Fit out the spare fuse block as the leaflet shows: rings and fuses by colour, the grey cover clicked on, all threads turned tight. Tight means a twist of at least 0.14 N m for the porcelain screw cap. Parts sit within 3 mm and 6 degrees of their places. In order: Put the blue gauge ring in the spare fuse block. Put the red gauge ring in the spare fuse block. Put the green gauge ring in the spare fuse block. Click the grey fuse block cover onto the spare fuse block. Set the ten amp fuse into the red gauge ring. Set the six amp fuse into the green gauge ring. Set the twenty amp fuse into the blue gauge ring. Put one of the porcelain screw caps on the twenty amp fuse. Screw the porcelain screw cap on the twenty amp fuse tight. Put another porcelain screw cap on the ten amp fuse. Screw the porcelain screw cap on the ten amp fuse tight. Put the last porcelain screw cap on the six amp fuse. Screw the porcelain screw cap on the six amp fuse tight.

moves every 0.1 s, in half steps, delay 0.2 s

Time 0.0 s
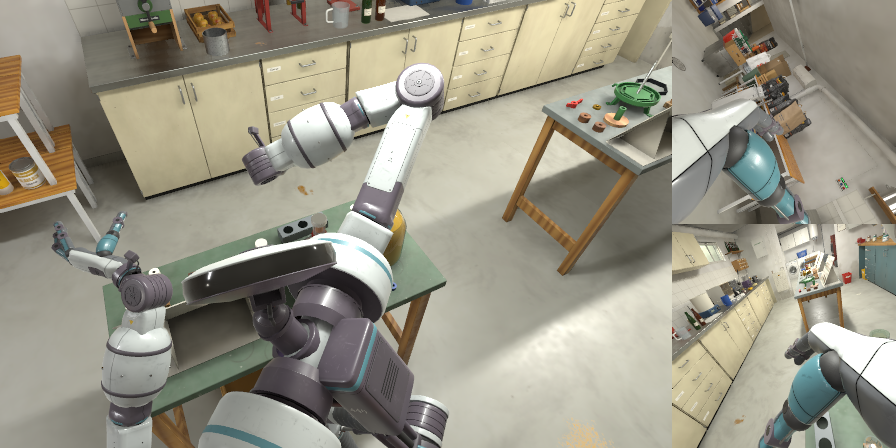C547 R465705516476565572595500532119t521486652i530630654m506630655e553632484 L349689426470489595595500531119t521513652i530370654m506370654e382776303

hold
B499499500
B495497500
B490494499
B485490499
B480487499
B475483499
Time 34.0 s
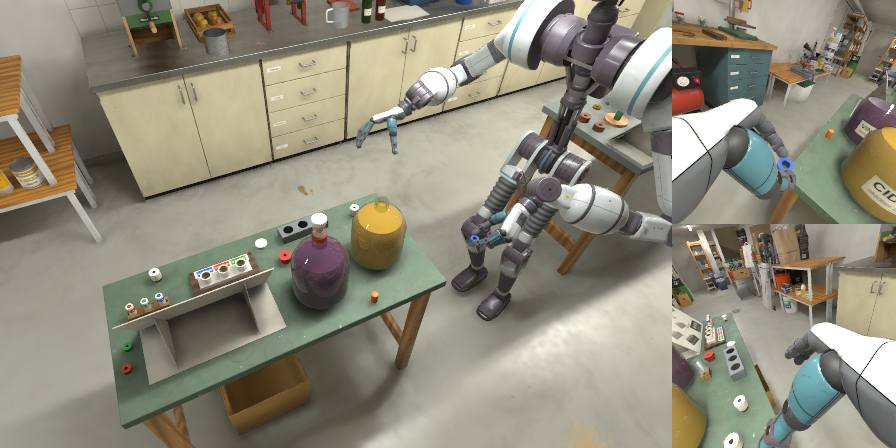C547 R541742577482576437404500527119t521486652i530630654m506630655e645721695 L618754474430570513517499598010t522463653i523421654m509446584e772736468

B497474521
B497475519
B497476518
B497477517
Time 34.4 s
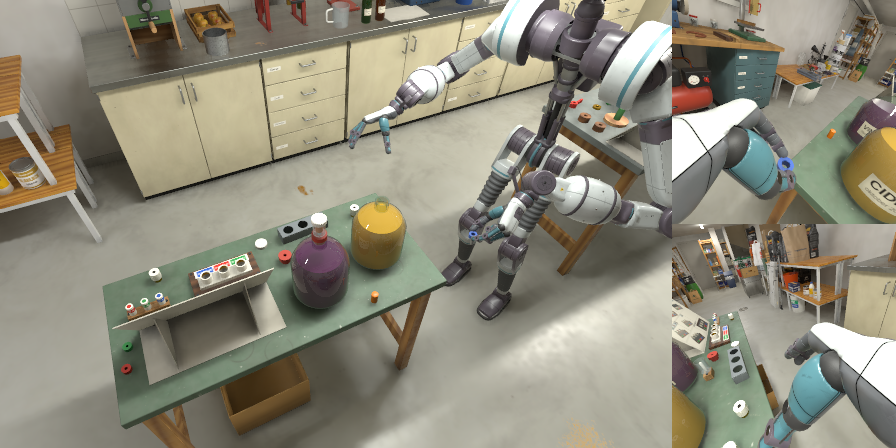C547 R535742577486576436402500521119t521486652i530630654m506630655e635721700 L618754478429570509512499599010t522463653i523421654m509446584e772736479

B497479516
B498481515
B498483514
B498484512
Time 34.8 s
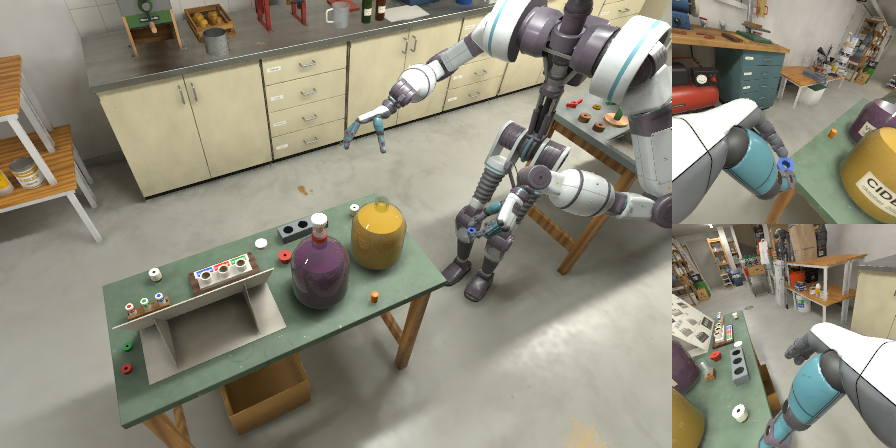C547 R530742577489576436401500516119t521486652i530630654m506630655e621721705 L618754482429570505507500600010t522463653i523421654m509446584e771736493

B498485511
B498487510
B498489509
B499490507
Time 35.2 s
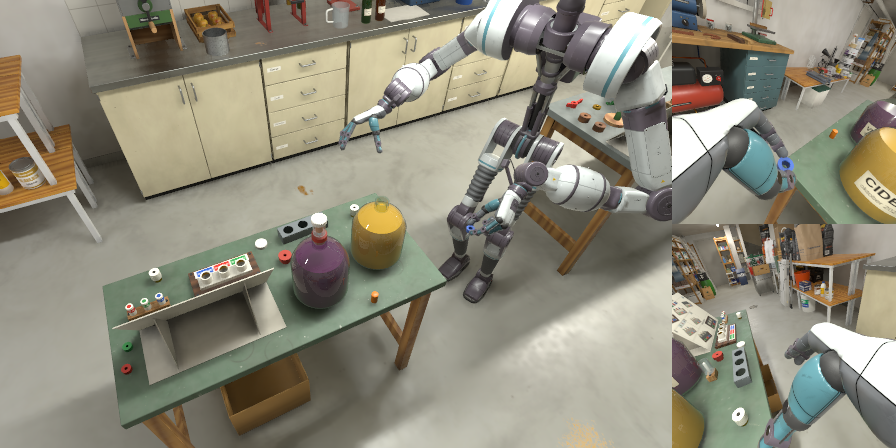C547 R526742576491576435401500513119t521486652i530630654m506630655e614721708 L617754485429570503503499600010t522463653i523421654m509446584e770736500

B499492506
B499494505
B499496504
B500497502
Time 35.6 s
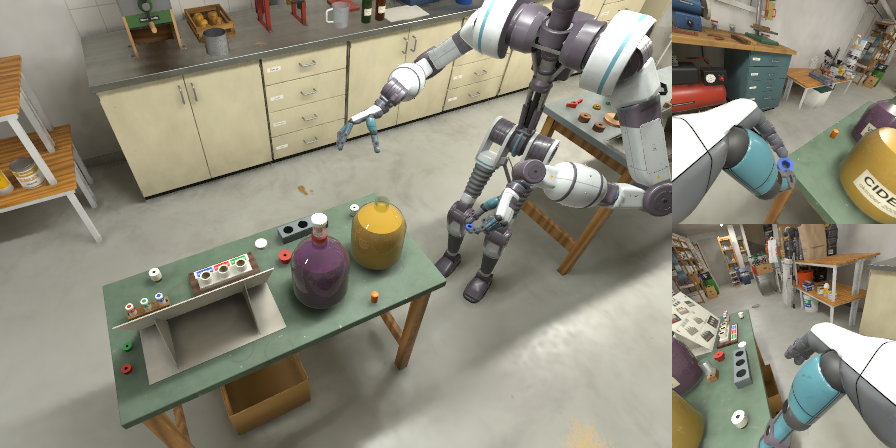C547 R525742576492576435401500511119t521486652i530630654m506630655e610721709 L617754486429570502502499600010t522463653i523421654m509446584e770736504

hold
B500499501
B499498502
B499496503
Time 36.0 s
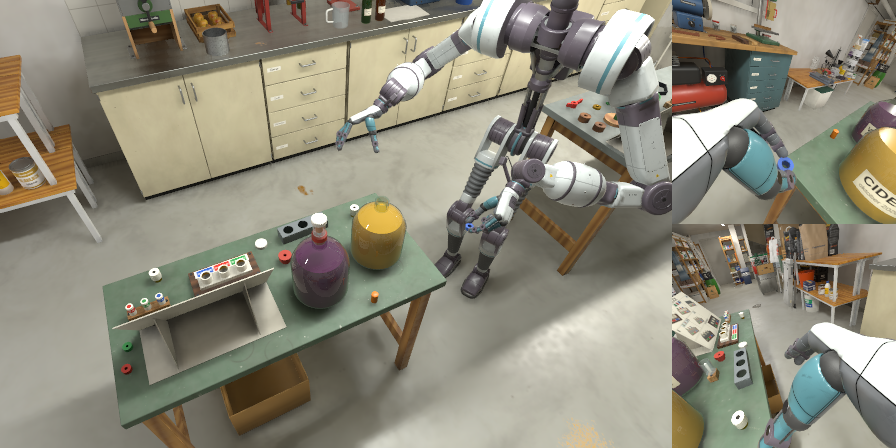C547 R524742576493576435401500511119t521486652i530630654m506630655e608721709 L617754487429570501501499600010t522463653i523421654m509446584e770736506

B499494504
B499492505
B499491507
B499489508
